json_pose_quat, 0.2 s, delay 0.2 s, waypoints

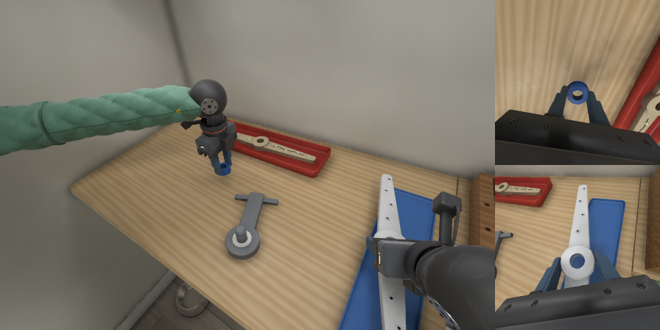R 711 -220 77, 64 26 -72, 37 -93 0, 59. L 790 216 58, 0 0 -100, 100 -9 0, 35. Camera 388 -148 499, 63 44 -64, 49 -86 -10
{"right": {"position": [0.711, -0.220, 0.077], "rotation": [0.070, -0.911, -0.177, -0.366], "gripper": 0.059}, "left": {"position": [0.790, 0.216, 0.058], "rotation": [0.000, 0.738, 0.675, 0.001], "gripper": 0.035}}

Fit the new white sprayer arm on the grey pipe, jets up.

{"right": {"position": [0.695, -0.172, 0.097], "rotation": [0.123, -0.875, -0.309, -0.352], "gripper": 0.049}, "left": {"position": [0.790, 0.216, 0.083], "rotation": [0.000, 0.640, 0.768, 0.001], "gripper": 0.000}}
